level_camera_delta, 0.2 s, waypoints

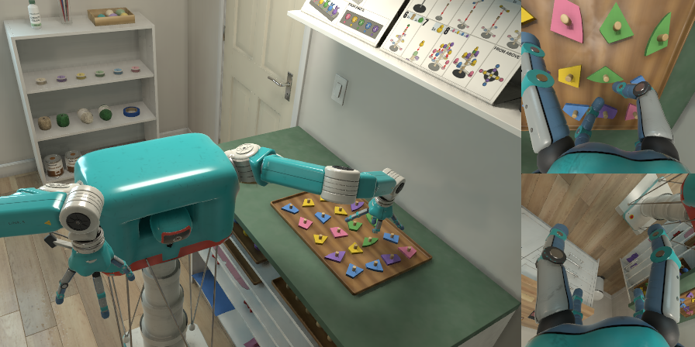R -278 772 650, 0 100 0, 87 0 49, 126, tips 0 -73 123, 72 0 123, 0 72 123, -72 0 123. L 483 1005 1186, 2 99 16, 11 -16 98, 21, tips 0 17 123, 96 0 109, 0 -17 123, -92 0 112. Base. Camera 1094, 5 57 82, 100 -9 0

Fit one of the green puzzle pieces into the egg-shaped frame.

R500500500500500500500i500500500m500500500r500500500 L503501510484500502501t500500500i500500500m500500500r496500496 B500500499
